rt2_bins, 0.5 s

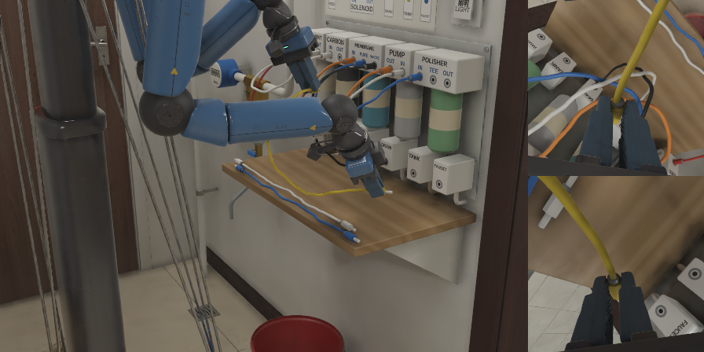R 439 -254 94, 56 13 -82, 50 74 45, 13. L 388 -81 287, 43 -9 -90, -47 83 -31, 13. Base. Camera -399 -1253 590, 46 82 -34, 87 -50 -2

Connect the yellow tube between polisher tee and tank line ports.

0 160 155 127 146 105 187 255 183 51 150 136 115 71 255 128 128 128
